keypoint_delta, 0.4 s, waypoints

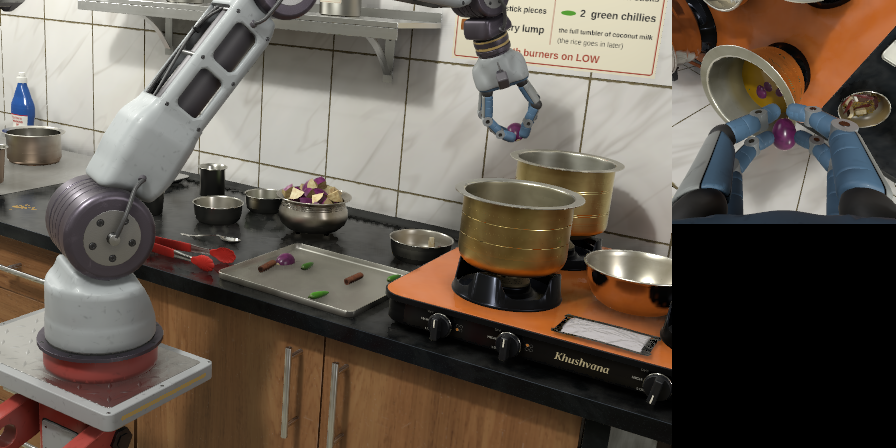R 335 215 1472, 39 90 17, -92 38 11, 5, tips 18 -11 145, 18 11 144, -18 19 146, -18 -20 146. Camera 509, 2 27 96, 100 -6 0

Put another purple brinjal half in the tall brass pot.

R593532508506495510507497509t500499500i500500500m500493498r500507498
